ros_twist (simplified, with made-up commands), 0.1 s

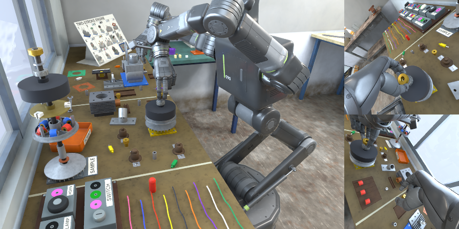R 391 -283 207, 0 0 -100, 91 42 0, 11, tips 15 28 124, 15 65 125, 6 43 74, -10 40 66, -21 39 59. L 438 -27 152, 0 -1 -100, -22 -98 1, 25, tips 15 -26 125, 24 -65 126, 6 -66 125, -10 -43 56, -22 -42 51. Base. Camera 779 758 555, -39 -78 -50, -90 44 1

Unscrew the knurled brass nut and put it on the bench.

right_twist: {linear: {x: 0.005, y: 0.000, z: -0.002}, angular: {x: 0.00, y: 0.00, z: 0.00}}
right_gripper: {position: 0.011}
right_thumb: {thumb_x: 0.000, thumb_y: 0.000, thumb_z: 0.000}
right_index: {index_x: 0.000, index_y: 0.000, index_z: 0.000}
right_middle: {middle_x: 0.000, middle_y: 0.000, middle_z: 0.000}
right_ring: {ring_x: 0.000, ring_y: 0.000, ring_z: 0.000}
right_little: {little_x: 0.000, little_y: 0.000, little_z: 0.000}
left_twist: {linear: {x: 0.000, y: 0.000, z: 0.000}, angular: {x: 0.04, y: -0.01, z: 0.91}}
left_gripper: {position: 0.010}
left_thumb: {thumb_x: 0.000, thumb_y: 0.000, thumb_z: 0.000}
left_index: {index_x: 0.000, index_y: 0.000, index_z: 0.000}
left_middle: {middle_x: 0.000, middle_y: 0.000, middle_z: 0.000}
left_ring: {ring_x: 0.000, ring_y: 0.000, ring_z: 0.000}
left_little: {little_x: 0.000, little_y: 0.000, little_z: 0.000}
cmd_vel: {linear: {x: 0.000, y: 0.000}, angular: {z: 0.00}}
